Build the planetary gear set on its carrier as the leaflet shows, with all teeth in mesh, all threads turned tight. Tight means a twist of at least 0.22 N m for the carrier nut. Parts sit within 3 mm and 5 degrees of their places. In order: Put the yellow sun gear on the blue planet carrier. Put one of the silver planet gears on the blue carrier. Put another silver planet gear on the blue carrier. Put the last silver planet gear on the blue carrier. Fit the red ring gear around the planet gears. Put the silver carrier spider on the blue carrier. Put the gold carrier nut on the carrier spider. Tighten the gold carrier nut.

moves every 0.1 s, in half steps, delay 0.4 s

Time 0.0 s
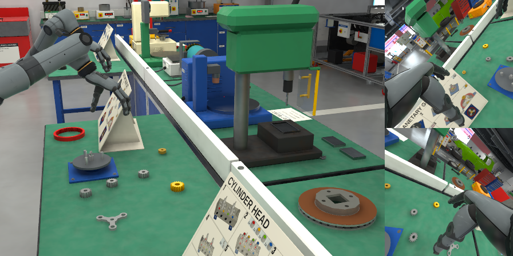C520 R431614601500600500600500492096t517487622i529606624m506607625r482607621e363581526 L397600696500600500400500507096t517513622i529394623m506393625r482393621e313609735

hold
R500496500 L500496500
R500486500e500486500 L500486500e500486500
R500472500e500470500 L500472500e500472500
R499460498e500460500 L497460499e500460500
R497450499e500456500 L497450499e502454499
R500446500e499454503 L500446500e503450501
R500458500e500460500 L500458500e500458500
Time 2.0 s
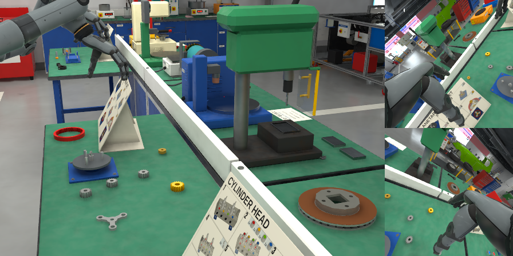C520 R431583601500600500600500492096t517487622i529606623m506607625r482607621e363552526 L397570696500600500400500507096t517513622i529394623m506393625r482393621e313580735

L500500500
hold
hold
hold
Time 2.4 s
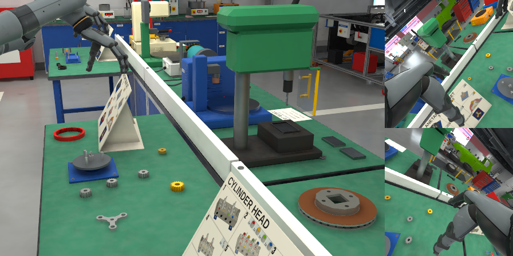C520 R431579601500600500600500492096t517487622i529606623m506607625r482607621e363546526 L397566696500600500400500507096t517513622i529394623m506393625r482393621e313575735

B500500496
B500500488
B500500478
B500500469
L501498495 B500500461
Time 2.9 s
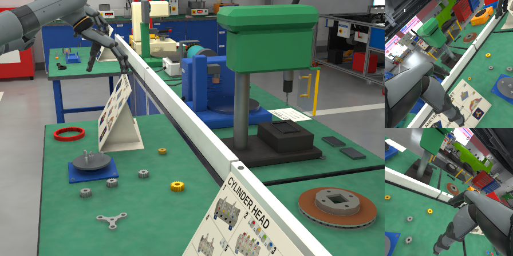C520 R431579601500600500600500492096t517487622i529606623m506607625r482607621e363546526 L397566696500600500400500507096t517513622i529394623m506393625r482393621e313575735

R499500494 B500500453
L500500496 B500500446
B500500440
B500500434
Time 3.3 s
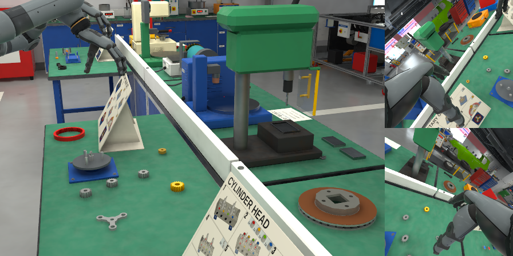C520 R430579593500600500599500487096t517487622i529606623m506607625r482607621e358546522 L402566690500600500401500513096t517513622i529394623m506393625r482393621e320575732

R499498498 B500500429
L501498497 B500500425
B500500422
R499500498 B500500420
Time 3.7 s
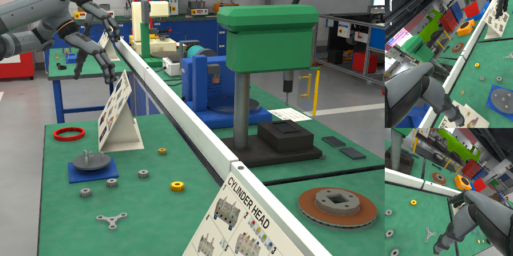C520 R426579568500600500596500471096t517487622i529606623m506607625r482607621e343546510 L413566669500600500404500528096t517513622i529394623m506393625r482393621e339574724

B500500418
B500500419
B500500419
B500500422
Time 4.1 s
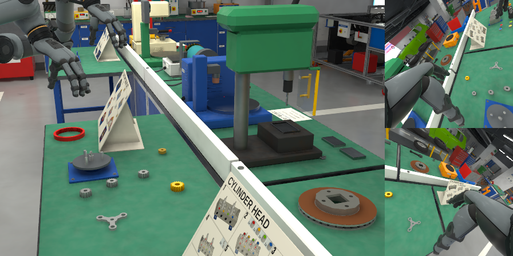C520 R415579541500600500588500453096t517487622i529606623m506607625r482607621e319546498 L423566641500600500411500547096t517513622i529394623m506393625r482393621e364574708

B500500424
B500500429
B500500433
L499500503 B500500439
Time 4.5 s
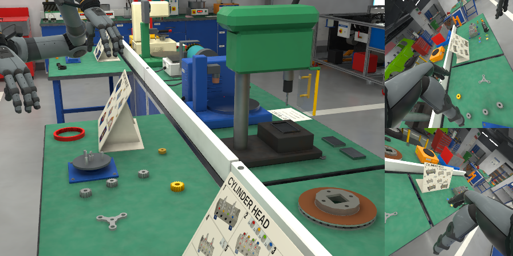C520 R391579506500600501572500430096t517487622i529606623m506607625r482607621e291546492 L426566601500600500428499569096t517513622i529394623m506393625r482393621e386574685

B500500446
B500500454
B500500461
R502498503 B500500469
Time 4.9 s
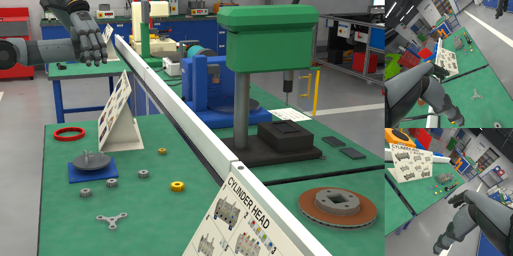C520 R366579484500600501555500416096t517487622i529606623m506607625r482607621e265546492 L421566569500600500445499583096t517513622i529394623m506393625r482393621e400574659

L502500503 B500500478
B500500487
R504500502 L502500503 B501500495
B507500500
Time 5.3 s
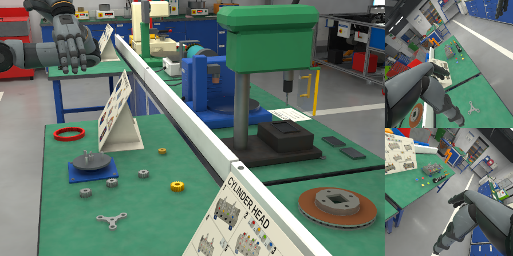C520 R346579472500600501542500409096t517487622i529606623m506607625r482607621e248546496 L413566548500600500458500591096t517513622i529394623m506393625r482393621e406574641

B518500501
B529500501
B540500500
B549500500
